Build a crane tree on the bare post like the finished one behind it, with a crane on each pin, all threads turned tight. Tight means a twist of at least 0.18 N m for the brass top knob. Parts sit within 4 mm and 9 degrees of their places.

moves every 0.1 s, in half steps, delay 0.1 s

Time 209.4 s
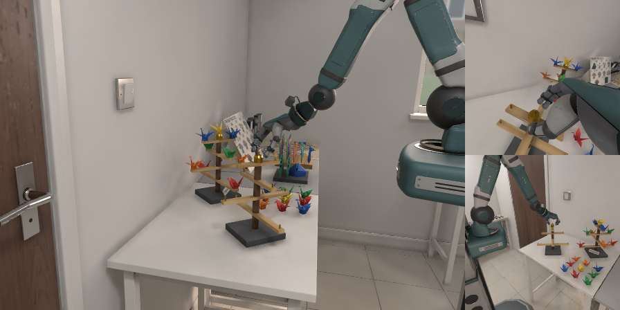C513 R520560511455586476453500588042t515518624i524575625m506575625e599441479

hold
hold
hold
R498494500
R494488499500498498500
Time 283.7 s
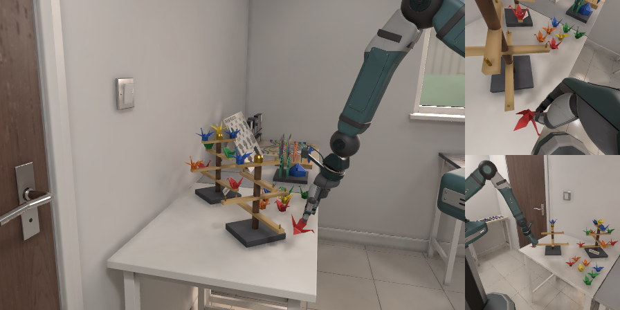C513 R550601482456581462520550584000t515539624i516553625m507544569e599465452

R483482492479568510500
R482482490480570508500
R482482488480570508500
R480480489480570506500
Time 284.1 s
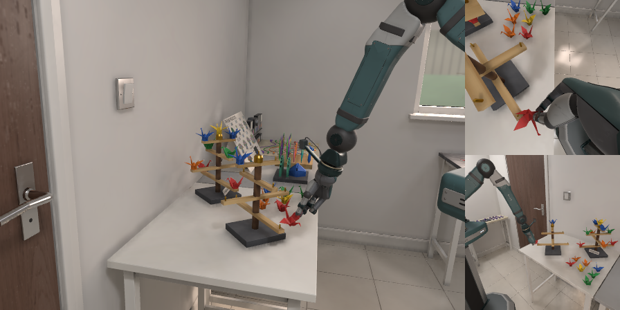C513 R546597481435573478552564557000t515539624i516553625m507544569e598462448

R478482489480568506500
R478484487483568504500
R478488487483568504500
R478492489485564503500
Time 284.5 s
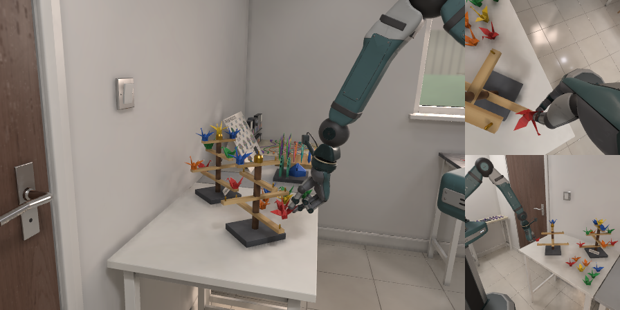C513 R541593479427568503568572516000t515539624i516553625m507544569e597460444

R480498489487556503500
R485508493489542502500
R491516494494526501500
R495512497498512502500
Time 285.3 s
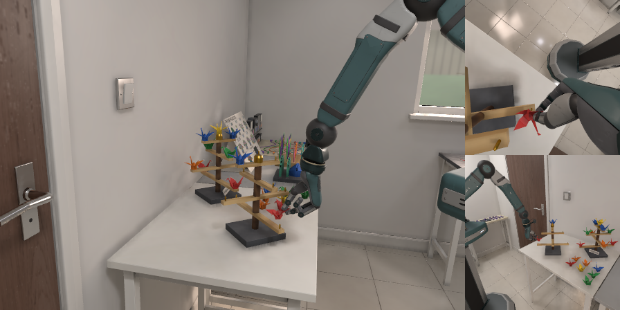C513 R537594478433568528564573477000t515539624i516553625m507544569e593463442

R505486503500502500500
R507482504
R506484499
R489506483500496500500
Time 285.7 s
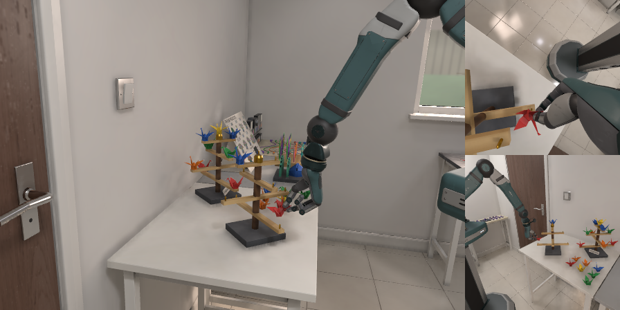C513 R538592478433568529564573477000t515539624i516553625m507544569e595461441

R469534464500490500500
R450558448500484500500
R440568439500482500500
R435572434500482500500
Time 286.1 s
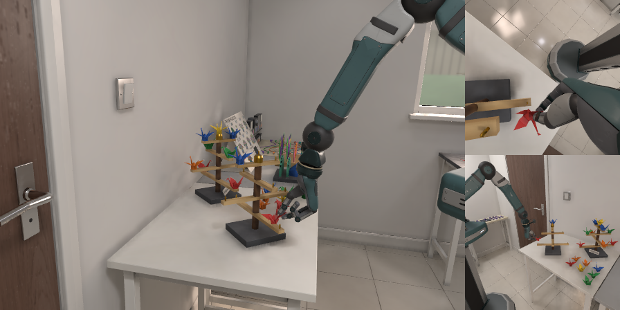C513 R532597472431568524566573481000t515539624i516553625m507544569e589465439

R437568434500482500500
R449552443500484500500
R466532459500488500500
R488512481
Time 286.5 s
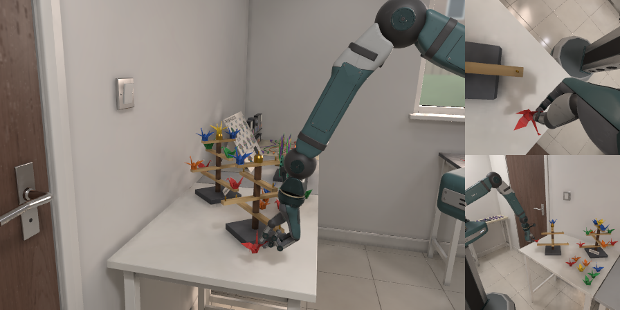C513 R520611458429569515568573489000t515539624i516553625m507544569e578478435

R506502499500500500500
R511502507
R509510506500502500500
hold
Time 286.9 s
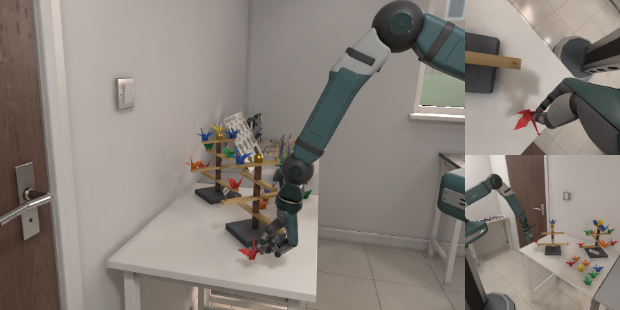C513 R519613457429569514568573490000t515539624i516553625m507544569e577479434

hold
R500500500
hold
R500502500
R500508500
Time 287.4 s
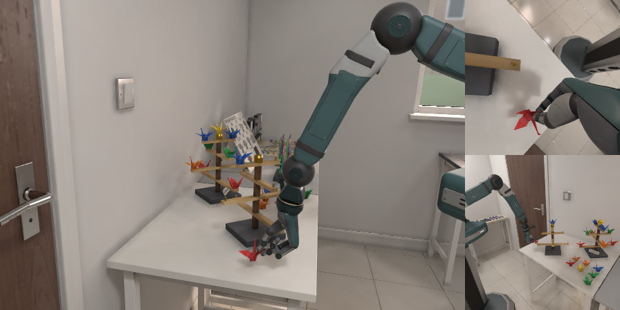C513 R519614457429569515568573490000t515539624i516553625m507544569e577480434

R500514500
R500518500
R500518500
R500518498
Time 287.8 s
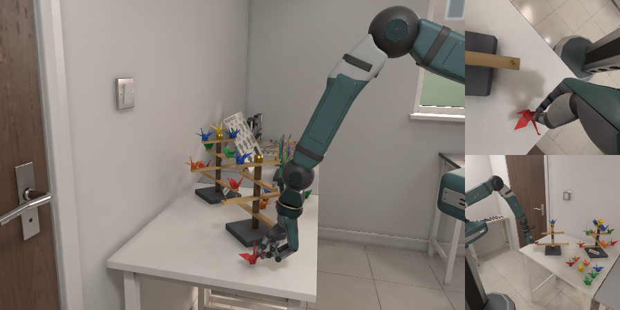C513 R519617457429569515568573490000t515539624i516553625m507544569e576482435

R502518498
hold
hold
R500500500
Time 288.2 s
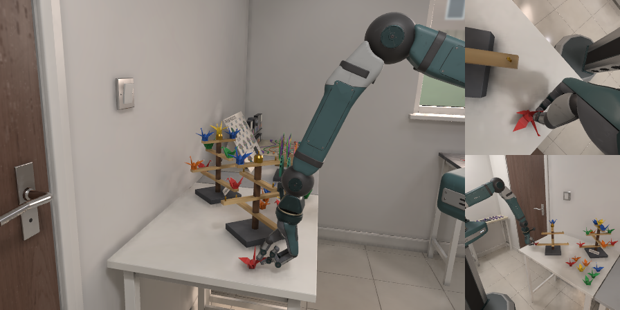C513 R520620457429569515568573490000t515539624i516553625m507544569e575485435

hold
Rt500503499i500497499
Rt500501500i500499500
Rt500499500i500501500
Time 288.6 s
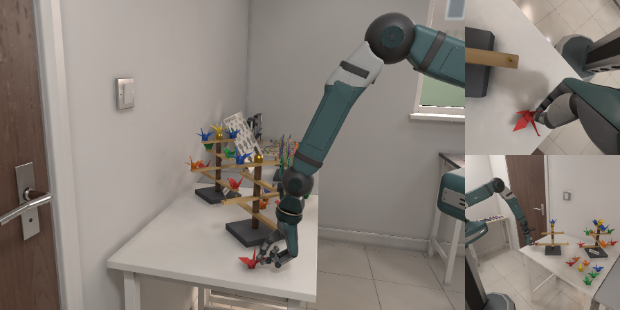C513 R519620457429569515568573490000t515539624i516553625m507544569e575485435

Rt500497500i499503500
Rt500495500i499505500
Rt500490500i499510500m500500502
Rt500493500i499508500
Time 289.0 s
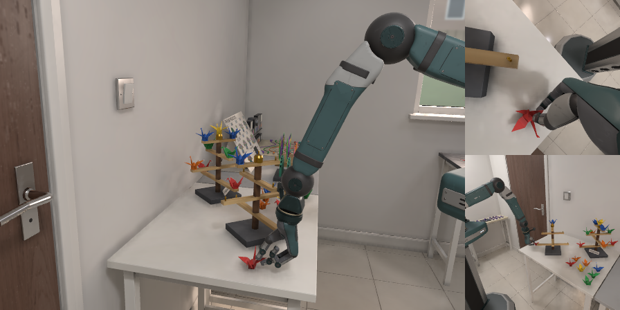C513 R519620457429569515568573490000t515537624i516556626m507544569e575485435

Rm500500502
Rm500500502
Rm500500502
Rm500500502
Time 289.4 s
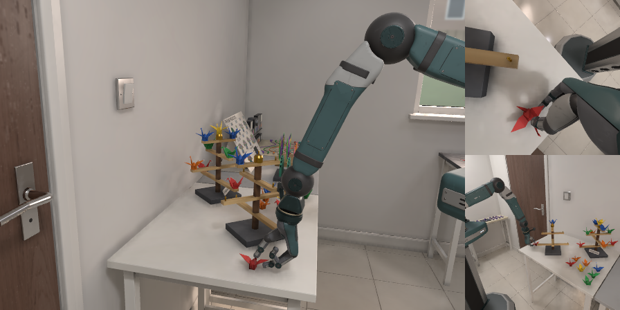C513 R519620457429569515568573490009t515530624i515564626m507544572e575485435

R502498500m500500502
R504496499
R513488497
R524476495
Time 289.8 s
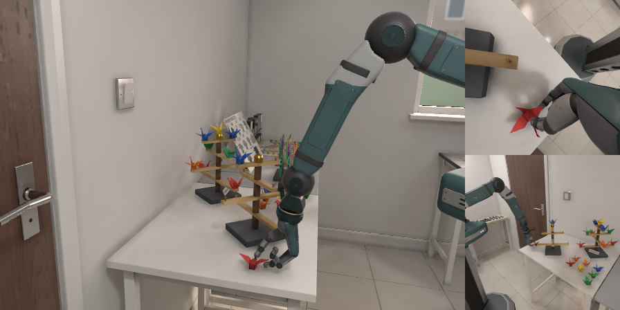C513 R520620457429569515568573490009t515530624i515564626m507543574e575484435

R534462493
R541454491502494500500
R532458493504474499500
R517466496507454495500
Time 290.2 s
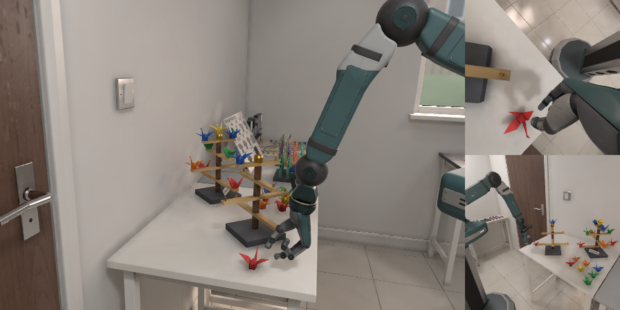C513 R527612455428568513568573493009t515530624i515564626m507543574e579476434

R504478499510440494500
R498486500510434494500
R492490500512430494500
R488492499512430494500
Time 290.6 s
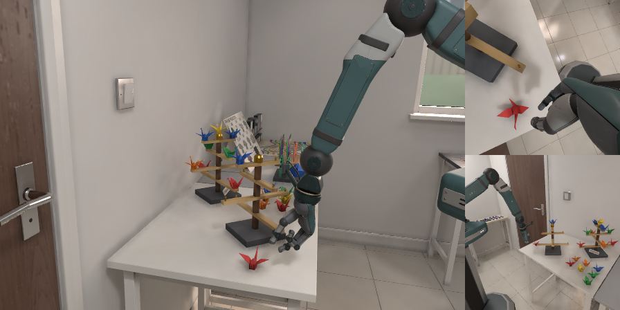C513 R528607454431571486566569528009t515530624i515564626m507543574e582471435

R488496499510430494500
R486498499510430494500
R484498498510428494500
R484498498509428496500
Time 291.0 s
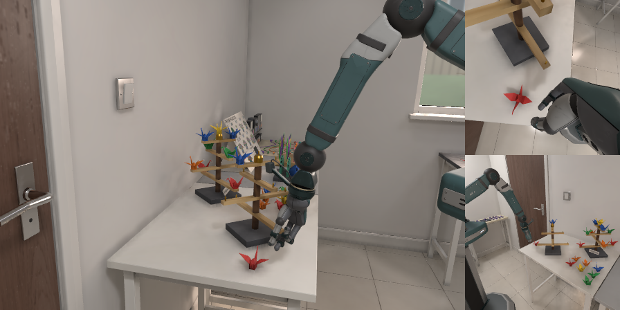C513 R526607452449576460545564563009t515530624i515564626m507543574e583472436

R484498496509428496500
R484498496509430496500
R482498496509430496500
R483498494509428496500
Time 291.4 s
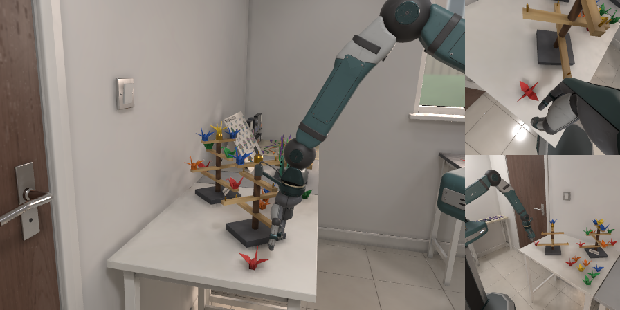C513 R524607451477581446509558581009t515530624i515564626m507543574e582474437

R481498492509428496500
R483498492509430496500
R483500492507430495500
R483500492507428495500
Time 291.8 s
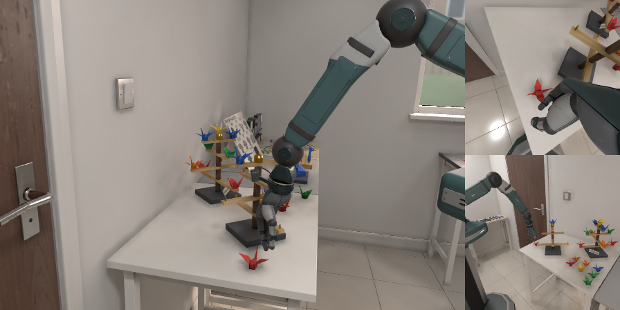C513 R522606450504584446473553580009t515530624i515564626m507543574e580476437

R484498490507428495500
R484498488507430495500
R484500488507430497500
R486500489507428497500
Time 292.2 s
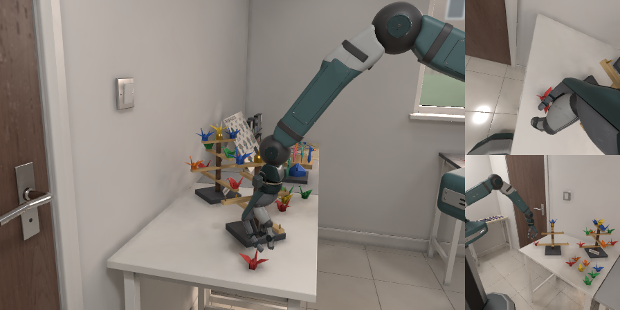C513 R519606449535586463435551556009t515530624i515564626m507543574e577480435

R489500487507428497500
R489500487507428497500
R489500487507428497500
R489500487507428495500
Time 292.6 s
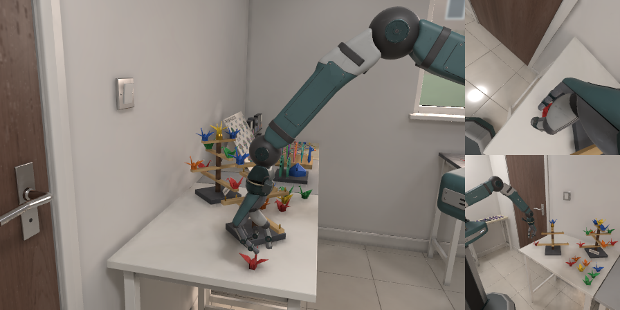C513 R517606447548587487417550524009t515530624i515564626m507543574e575482433

R491500488507428497500
R492500488507428497500
R492500488507428497500
R492500490507430497500
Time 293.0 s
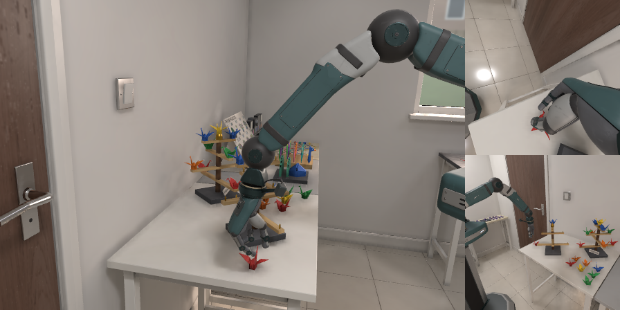C513 R515606446549585518417552481009t515530624i515564626m507543574e573484429

R492502490507430497500
R494504490507428497500
R495506493507428497500
R497508493507430497500
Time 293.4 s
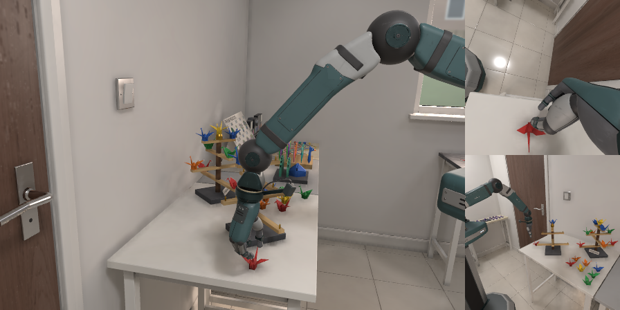C513 R513607445532582547441556442009t515530624i515564626m507543574e572485426

R498510498505436497500
R498514502505442497500
R499518506503458497500
R500520508502474498500
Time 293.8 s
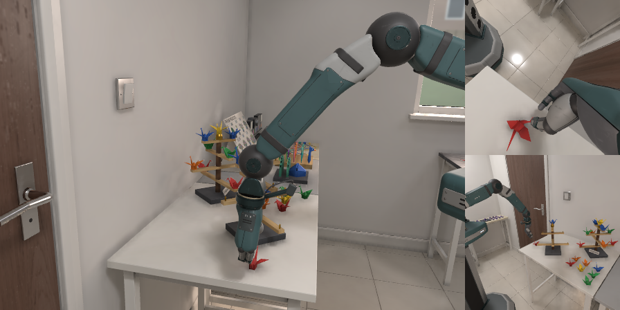C513 R511609445509580559473559424009t515530624i515564626m507543574e571486425

R501514506502488500500
hold
hold
hold
R503504505501498504500
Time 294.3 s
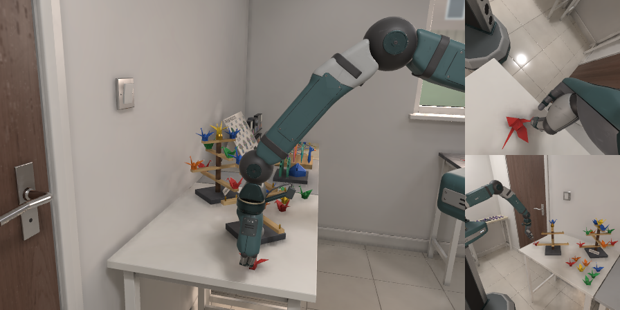C513 R511612446504579561479560423009t515530624i515564626m507543574e570488425

R505510507504496511500
R508514510505494515500
R510516510506494518500
R509520514506494520500
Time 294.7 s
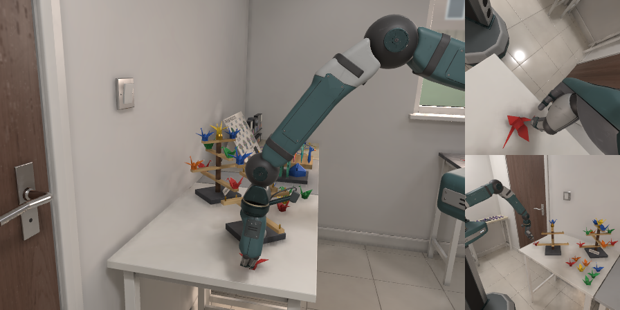C513 R511614447498578562477560423009t515530624i515564626m507543574e571487426

R507522516506496518500
R502524517
R498524518501502504500
R496520519
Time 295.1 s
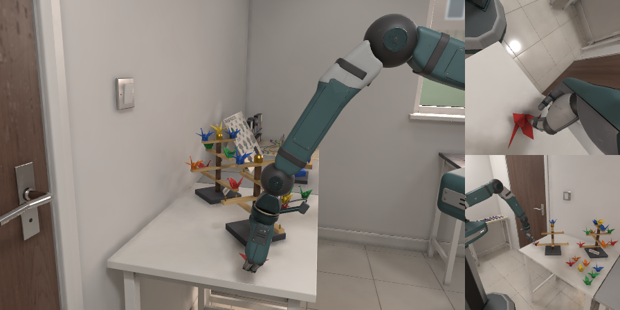C513 R512618451487575565473560425009t515530624i515564626m507543574e571487428

R498516516500502500500
R498508508
R502504502
hold
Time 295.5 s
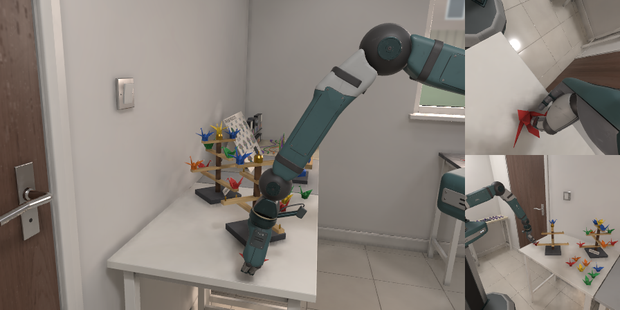C513 R512622454488575565471560425009t515530624i515564626m507543574e570491429

hold
Rt500504500i501494500
hold
Rt500504500i501493499
R500500500t500504500i501494500
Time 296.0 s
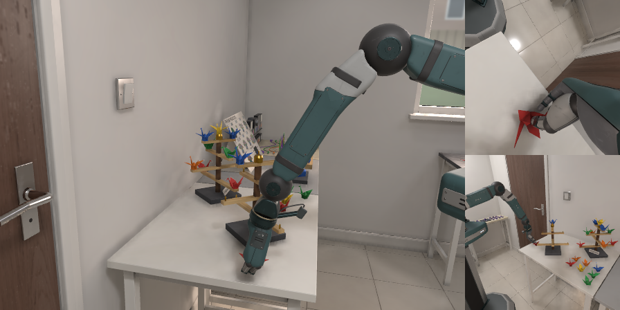C513 R512622454488575565471560425005t515532624i516560626m507544574e570491429

Ri500495500
Rt500504500i500495500
Rt500502500
Rt500503499i501496498m500500499
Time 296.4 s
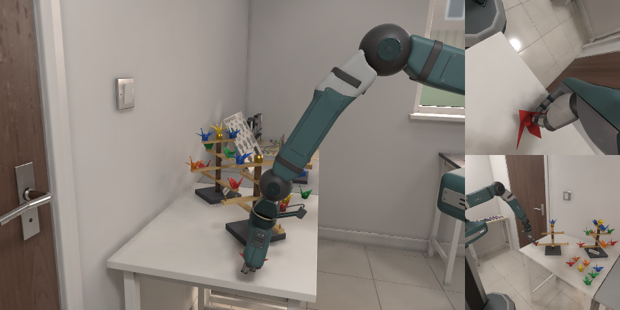C513 R512622454488575565471560425000t515535624i516555626m507544574e570491429

R500498500m500500497
R500486500t501505499i501495499
R500476500m500500497
R500470500
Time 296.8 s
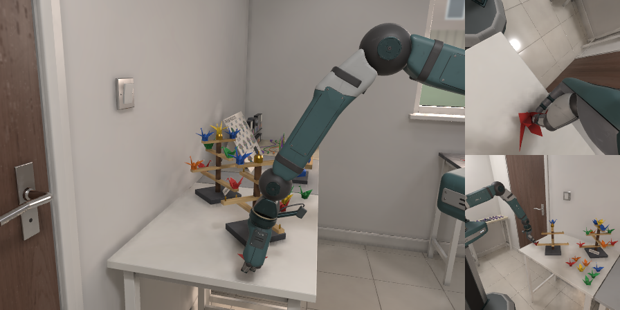C513 R512621454488575565471560425000t515536624i517554626m507544572e571490429

R500472500
R502482500
hold
hold
